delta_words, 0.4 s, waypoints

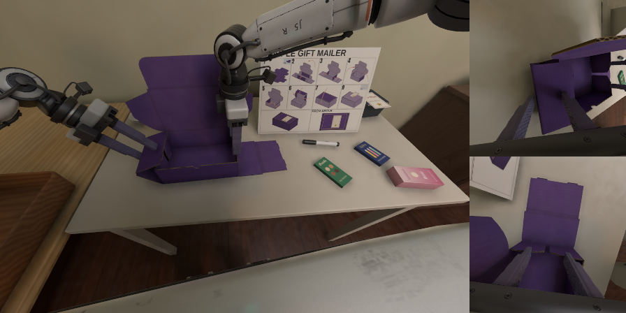R 1 363 350, 1 100 1, 12 1 -99, 69. L -278 373 318, 56 82 7, 82 -57 10, 60. Base. Camera 1236, 0 78 62, 100 0 0

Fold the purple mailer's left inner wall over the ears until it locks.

R right 1 down 13 away 1 tipaway 0 open 1 L right 34 up 8 away 5 tipleft 6 B500500500
